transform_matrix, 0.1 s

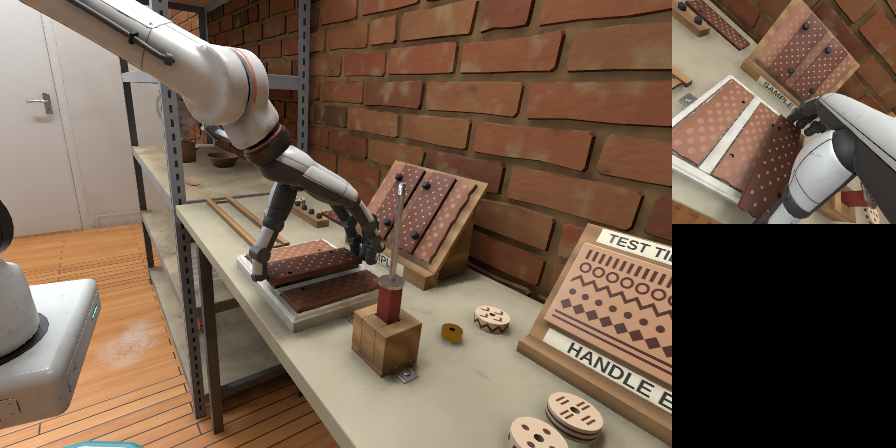R 546 -111 67, 0 -8 -100, 98 18 -2, 136, tips 20 -24 170, 30 160 170, 6 161 170, -17 156 169, -40 153 142. Base. Camera 362 -615 324, 38 86 -34, 92 -39 5
matrix: -0.180 0.984 -0.003 0.546 0.981 0.179 -0.079 -0.111 -0.077 -0.017 -0.997 0.067; gripper: 0.136; thumb: 0.020 -0.024 0.170; index: 0.030 0.160 0.170; middle: 0.006 0.161 0.170; ring: -0.017 0.156 0.169; little: -0.040 0.153 0.142
base: 0.000 0.000 0.000

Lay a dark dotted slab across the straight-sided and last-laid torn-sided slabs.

matrix: -0.180 0.984 0.016 0.567 0.981 0.181 -0.075 -0.104 -0.077 0.003 -0.997 0.053; thumb: 0.020 -0.019 0.171; index: 0.030 0.152 0.173; middle: 0.006 0.159 0.171; little: -0.040 0.154 0.142
